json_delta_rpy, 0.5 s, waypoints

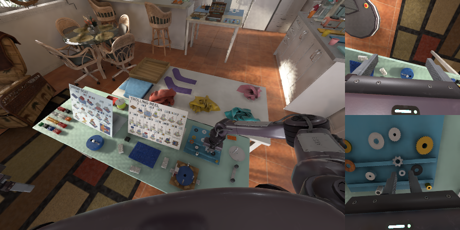R 409 -305 42, 0 -1 -100, -49 -87 0, 26. L 278 533 356, 0 0 -100, 34 94 0, 110. Base. Camera 128 -10 851, 60 -9 -79, -15 -99 0

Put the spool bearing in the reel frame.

{"right": {"position": {"x": -0.3, "y": 1.0, "z": -15.1}, "rotation": {"roll": 0.0, "pitch": 0.0, "yaw": 0.2}, "grip": 0.09}, "left": {"position": {"x": 0.4, "y": 0.6, "z": -0.4}, "rotation": {"roll": 0.0, "pitch": 0.0, "yaw": -0.2}}, "base": {"forward": 0.2, "left": -0.6, "turn_left": 0.0}}
